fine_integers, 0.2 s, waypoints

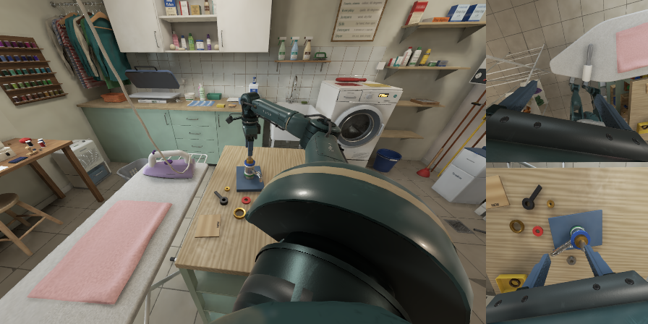R 394 -640 211, 1 0 -100, 62 -78 1, 66. L 436 322 427, 0 0 -100, 0 -100 0, 110. Base. Head -58 33. Camera 76 -76 564, 44 -71 -55, -85 -53 0
39358,-64038,21118,29605,10318,91,6554,43584,32156,42738,-31411,-13,4,11000,0,0,0,-10168,5799

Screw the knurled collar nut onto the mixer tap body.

37951,-60117,20147,27983,14313,3,6554,43578,32155,42745,-31412,-13,-3,11000,-3,1,0,-10164,5799
